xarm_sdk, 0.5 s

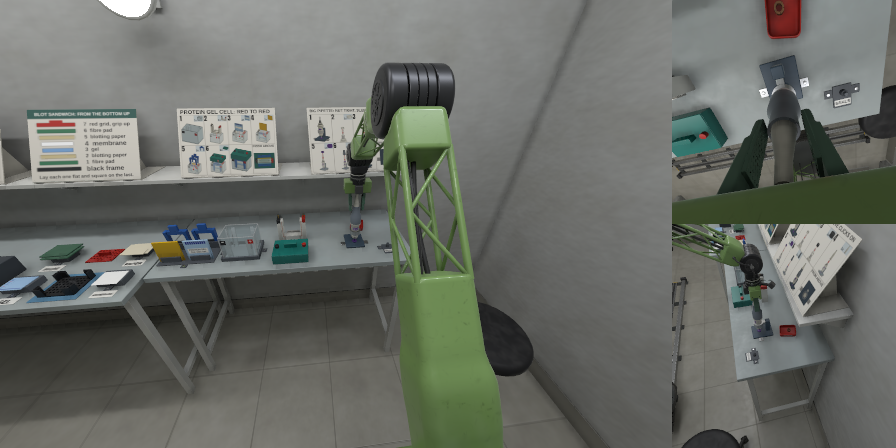R 908 1 986, 0 0 -100, 0 -100 0, 44. Base. Camera 29 185 1447, 85 -9 -52, -11 -99 0
arm.set_servo_cartesian([908.2, 0.6, 986.3, 179.9, -0.2, 0.0])
arm.set_gripper_position(356)
base.move(0.0, 0.0, 0.0)

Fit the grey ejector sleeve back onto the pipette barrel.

arm.set_servo_cartesian([908.3, 0.6, 998.3, 180.0, -0.1, 0.0])
arm.set_gripper_position(459)
base.move(0.0, 0.1, 0.0)
